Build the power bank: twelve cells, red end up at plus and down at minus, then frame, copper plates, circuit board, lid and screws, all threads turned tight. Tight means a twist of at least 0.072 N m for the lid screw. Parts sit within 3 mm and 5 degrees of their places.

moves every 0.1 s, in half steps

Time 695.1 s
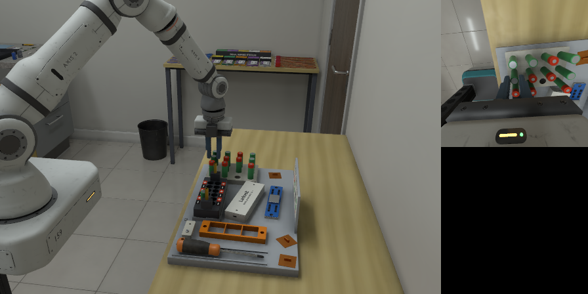C526 R495642526501600500599500486018e445519482

hold
hold
R500490500
R500476500
R499448497
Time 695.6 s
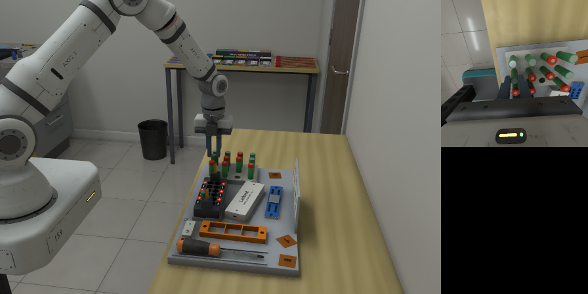C526 R495640526500600500599500486017e444518481

R500420494
R500402479
R501402458
R501418433
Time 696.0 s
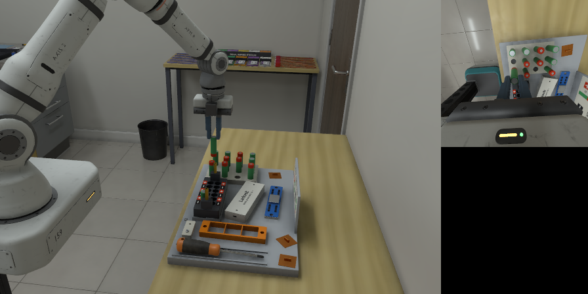C526 R495622522501600501599499486017e438508473

R501444412
R502472398
R501496391
R501512391
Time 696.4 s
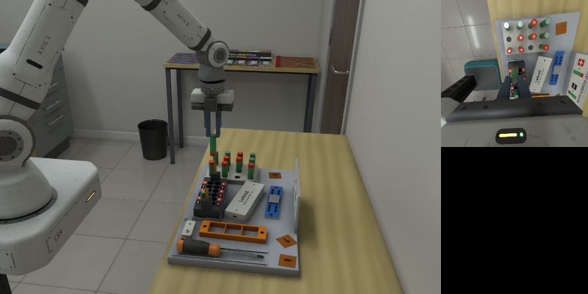C526 R495615501501600501599499486017e433499460

R501520391
R501526393
R500532395
R501542412
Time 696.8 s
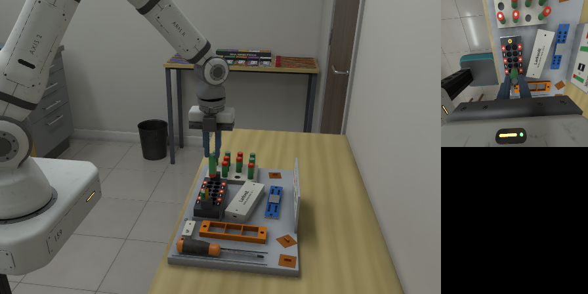C526 R495620479501600501599499486017e434497451

R501554439
R500556466
R500542485
R497524495
